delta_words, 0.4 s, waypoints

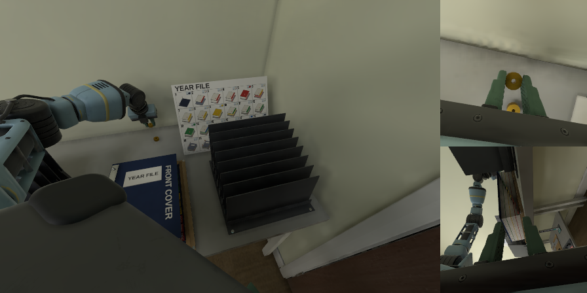R 74 513 19, -68 3 73, 3 100 0, 28. L -352 478 639, -8 92 37, 97 -1 24, 23. Base. Head 30 45. Camera 539, 0 71 71, 100 0 0

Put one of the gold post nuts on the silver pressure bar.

R right 0 L left 11 up 78 near 58 tipnear 1 ccw 11 tipleft 2 close 23 B500500500
